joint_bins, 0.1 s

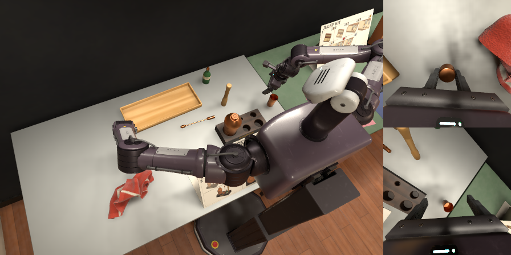R joints 106 64 -124 119 -59 -21 97, 468 -279 203, 34 -5 -94, 65 -71 27, 98. L joints 79 60 -125 70 -46 9 -14, 446 480 20, 0 0 -100, -87 49 0, 39. Torso joints 903. Base. Camera -97 488 1260, 41 -25 -88, -42 -90 6

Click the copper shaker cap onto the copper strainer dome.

128 128 128 128 128 128 128 227 130 130 128 130 126 127 128 68 128 128 128 128
